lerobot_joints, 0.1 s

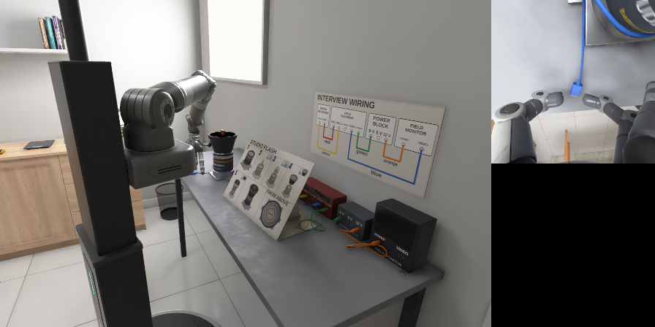R joints -33 79 38 57 -60 70 160, 484 537 34, -10 -2 -99, -36 -93 6, 31, tips 0 -28 158, 30 125 157, 0 26 160, -30 124 157. Torso joints 875. Base. Camera -235 -783 579, 61 72 -33, 77 -64 1
{"j1.pos": -32.6, "j2.pos": 79.1, "j3.pos": 37.8, "j4.pos": 57.3, "j5.pos": -59.6, "j6.pos": 70.2, "j7.pos": 159.8, "grip.pos": 20, "thumb_x.pos": 0.0, "thumb_y.pos": -28.1, "thumb_z.pos": 157.9, "index_x.pos": 30.3, "index_y.pos": 124.6, "index_z.pos": 156.9, "middle_x.pos": 0.0, "middle_y.pos": 26.0, "middle_z.pos": 159.6, "ring_x.pos": -30.3, "ring_y.pos": 124.5, "ring_z.pos": 157.2, "t1.pos": 875.3, "forward.pos": 0.0, "left.pos": 0.0, "turn_left.pos": 0.0}

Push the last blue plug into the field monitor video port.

{"j1.pos": -32.8, "j2.pos": 78.5, "j3.pos": 37.1, "j4.pos": 58.3, "j5.pos": -60.0, "j6.pos": 69.3, "j7.pos": 161.5, "grip.pos": 20, "thumb_x.pos": 0.0, "thumb_y.pos": -28.0, "thumb_z.pos": 157.9, "index_x.pos": 30.3, "index_y.pos": 124.6, "index_z.pos": 156.9, "middle_x.pos": 0.0, "middle_y.pos": 25.9, "middle_z.pos": 159.6, "ring_x.pos": -30.3, "ring_y.pos": 124.4, "ring_z.pos": 157.3, "t1.pos": 875.4, "forward.pos": 0.0, "left.pos": 0.0, "turn_left.pos": 0.0}
